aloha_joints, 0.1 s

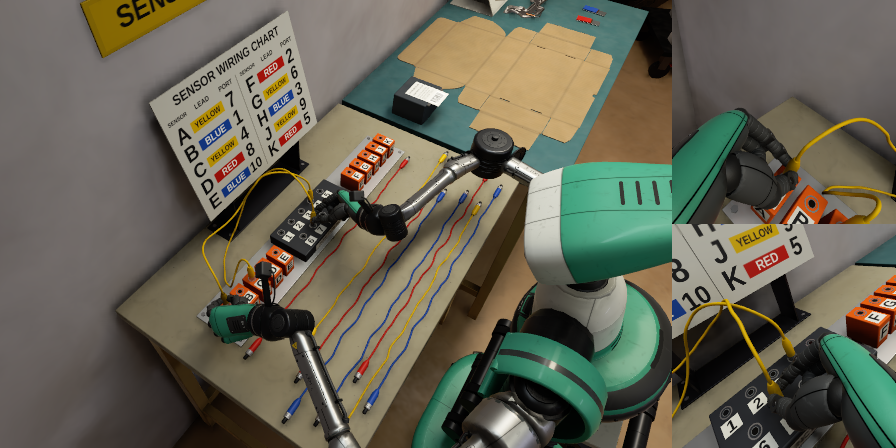R joints 106 20 -91 100 -153 88 -24, 658 28 920, 66 45 -59, 57 -82 1, 0, tips 18 37 124, 16 58 126, 6 45 63, -10 43 55, -22 42 50. L joints 103 74 -82 107 47 -54 119, 675 336 939, 62 -45 -65, -57 -82 3, 0, tips 15 -37 123, 16 -58 125, 6 -45 63, -10 -43 56, -22 -42 51. Torso joints 130. Base. Camera 224 624 1805, 34 -53 -78, -83 -55 2
[1.800, 1.297, -1.440, 1.863, 0.816, -0.941, 2.083, 0.00, 0.015, -0.037, 0.123, 0.016, -0.058, 0.125, 0.006, -0.045, 0.063, -0.010, -0.043, 0.056, -0.022, -0.042, 0.051, 1.846, 0.357, -1.588, 1.740, -2.662, 1.532, -0.425, 0.00, 0.018, 0.037, 0.124, 0.016, 0.058, 0.126, 0.006, 0.045, 0.063, -0.010, 0.043, 0.055, -0.022, 0.042, 0.050, 0.130, 0.000, 0.000, 0.000]

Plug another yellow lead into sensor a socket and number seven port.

[1.790, 1.287, -1.448, 1.851, 0.813, -0.936, 2.085, 0.00, 0.018, -0.063, 0.111, 0.022, -0.030, 0.111, 0.006, -0.045, 0.063, -0.010, -0.043, 0.055, -0.021, -0.041, 0.051, 1.837, 0.349, -1.598, 1.723, -2.660, 1.517, -0.434, 0.00, 0.019, 0.066, 0.110, 0.022, 0.028, 0.111, 0.006, 0.045, 0.063, -0.011, 0.043, 0.056, -0.022, 0.042, 0.051, 0.129, 0.000, 0.000, 0.000]
